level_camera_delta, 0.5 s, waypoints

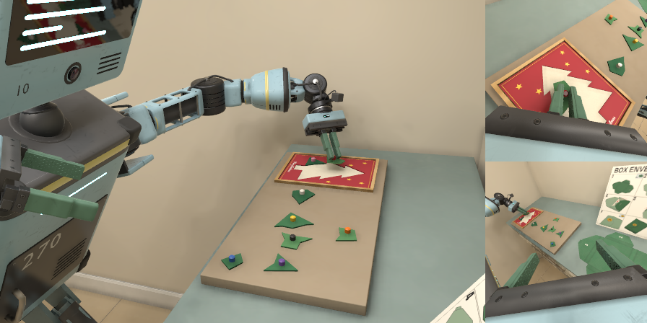R -215 225 484, 77 50 39, 43 3 -90, 110. L 227 455 1117, 17 74 -66, -97 -1 -26, 11. Base. Camera 522, -2 38 92, 100 5 0

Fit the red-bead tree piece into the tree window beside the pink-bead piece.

R500500500 L502514508501504500489 B500500500
